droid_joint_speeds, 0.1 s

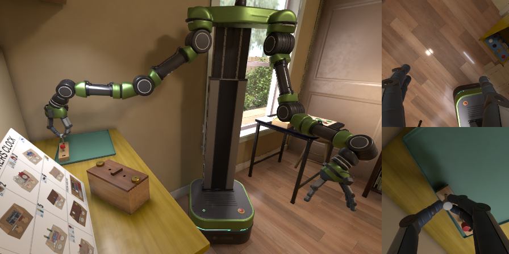R joints 69 48 47 -11 -56 -162, 317 -898 897, 0 1 -100, -9 100 1, 9, tips 0 -12 146, 12 12 146, -12 15 147. L joints 16 22 68 41 -100 58, 613 281 767, 22 -6 -97, -25 -97 0, 126, tips 0 75 145, 12 -74 147, -12 -74 147. Torso joints 615. Base. Camera 1159 -273 1258, -94 2 -34, 1 100 3

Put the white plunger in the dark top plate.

[-0.20, -0.61, 1.32, -0.04, -0.18, 0.01, 1.00, 0.000, 0.000, 0.000, 0.000, 0.000, 0.000, 0.000, 0.000, 0.000, 0.00, 0.00, -0.01, 0.00, 0.00, 0.00, 0.00, 0.000, 0.000, 0.000, 0.000, 0.000, 0.000, 0.000, 0.000, 0.000, 0.000, 0.000, 0.000, 0.00]
